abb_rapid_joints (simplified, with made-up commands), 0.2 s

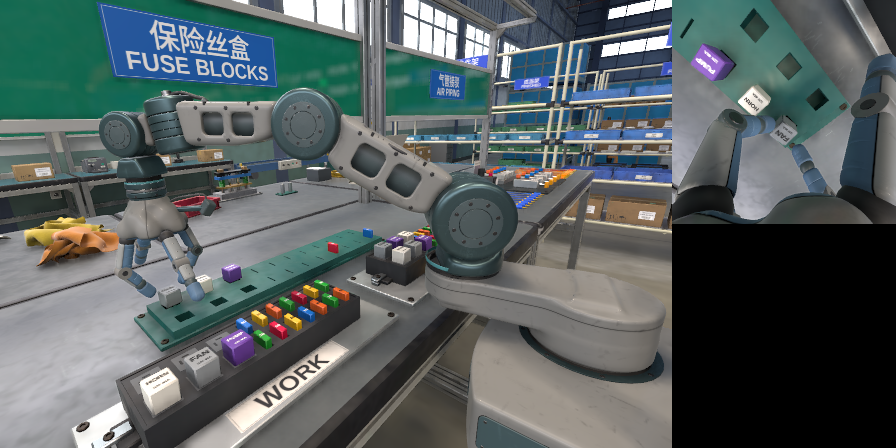R joints -9 -23 51 46 0 83 -57, 661 299 68, 0 0 -100, 2 100 0, 39, tips 0 -29 157, 124 0 138, 0 29 158, -124 0 138. Torso joints 584. Base. Camera 69 504 326, 62 -73 -29, -77 -64 -4
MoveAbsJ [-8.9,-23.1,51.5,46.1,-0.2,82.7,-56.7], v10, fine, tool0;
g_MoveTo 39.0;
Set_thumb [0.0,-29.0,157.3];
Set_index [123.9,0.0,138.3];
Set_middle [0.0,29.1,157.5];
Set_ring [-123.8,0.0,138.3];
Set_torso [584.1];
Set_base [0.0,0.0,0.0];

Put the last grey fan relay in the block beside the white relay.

MoveAbsJ [-8.1,-24.3,52.1,47.2,0.1,81.0,-60.1], v60, fine, tool0;
g_MoveTo 29.7;
Set_thumb [0.0,-24.0,157.3];
Set_index [123.7,0.0,138.4];
Set_middle [0.0,24.0,157.5];
Set_ring [-123.4,0.0,138.6];
